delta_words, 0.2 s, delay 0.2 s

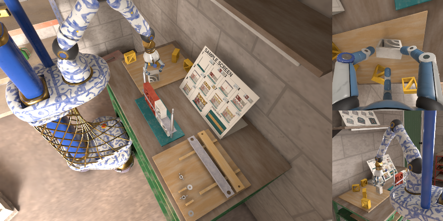R -72 886 942, 7 100 7, -97 5 24, 67, tips 0 -41 146, 36 20 146, -36 21 147. Base. Camera 992, 0 81 58, 100 0 0

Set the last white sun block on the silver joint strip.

R left 3 down 21 near 9 cw 3 open 1t500500500i500500500m499501500
